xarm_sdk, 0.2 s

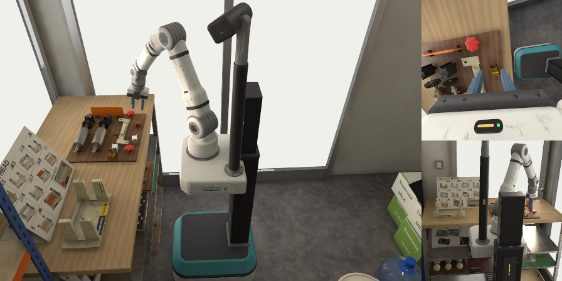R 411 -319 118, 15 -3 -99, -99 8 -15, 39. Base. Camera 84 1231 1099, -4 -78 -62, -100 4 1
arm.set_servo_cartesian([411.1, -319.4, 117.5, -171.3, -1.3, -94.8])
arm.set_gripper_position(303)
base.move(0.0, 0.0, 0.0)

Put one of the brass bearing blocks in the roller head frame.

arm.set_servo_cartesian([420.0, -305.1, 88.5, -178.3, 0.0, -86.3])
base.move(-0.1, -0.1, 0.0)
